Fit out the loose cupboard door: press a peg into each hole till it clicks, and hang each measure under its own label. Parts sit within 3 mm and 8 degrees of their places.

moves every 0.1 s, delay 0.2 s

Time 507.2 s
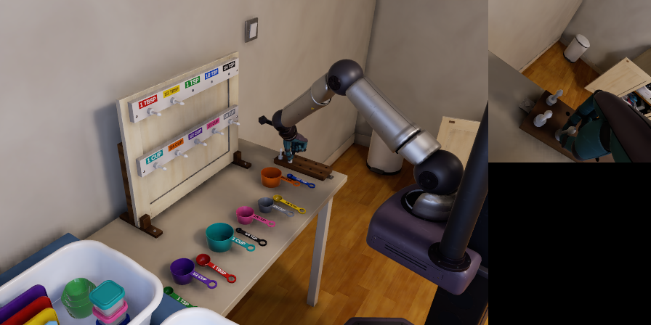C532 R552720608500600500558500581000t515538624i516555625m507544571r490540563l479539557e574608529

R500455498503500503500t501505499i501495499m500500497r500501497l500501498
R498451493505501507500r500501498e512465479
R493450487509501512500r500501499
R487450479512502516500r500501500
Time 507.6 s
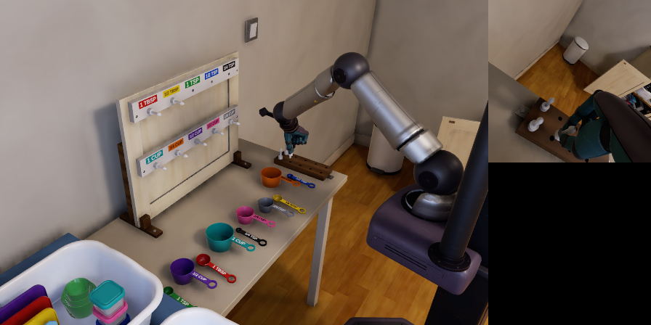C532 R551710608498600502558500581000t515537624i516555626m507544568r490540560l479540554e577603527

R482451472515502519500
R478451466515502520500
R474452461516501520500
R471452457515501520500e502471440
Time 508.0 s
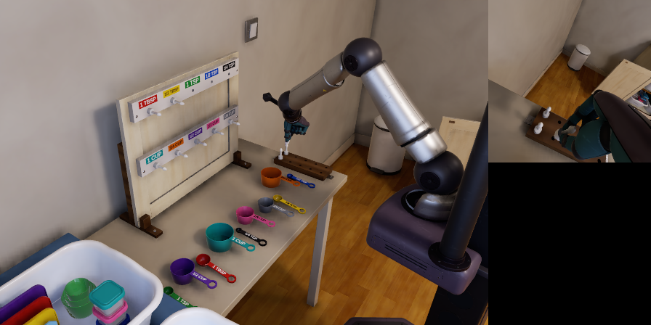C532 R546694603482597515560499580000t515537624i517555626m507544567r490541560l479541554e580590516

R468453455515501520500
R466454453514501519500
R466455453514501519500
R465456453514501518500
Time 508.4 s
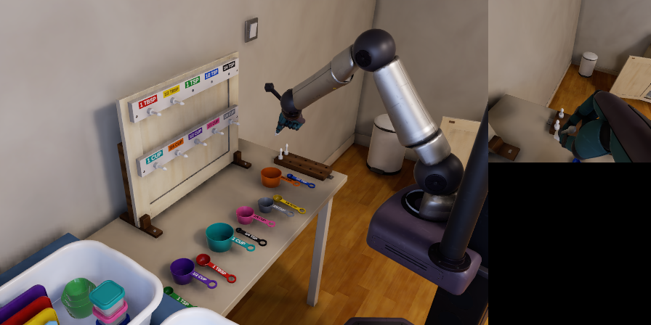C532 R536679590462587531561498579000t515537624i517555626m507544567r490541560l479541554e581580498

R465456453514500518500
R464457453514500518500e507492456
R463458452514500519500e506494459
R462459453514500519500t501505499m500500501l500500501e504497463
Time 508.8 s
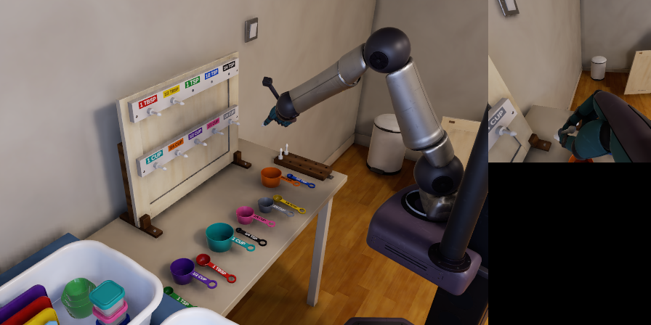C532 R524665576447573543562498579000t515537624i517555626m507544567r490541560l479541554e583575482

R461460453514500520500e502500467
R460460455515500520500
R460462457515500521500t501506498i501493498
R461465461515499521500t501505498i501494498m500500499
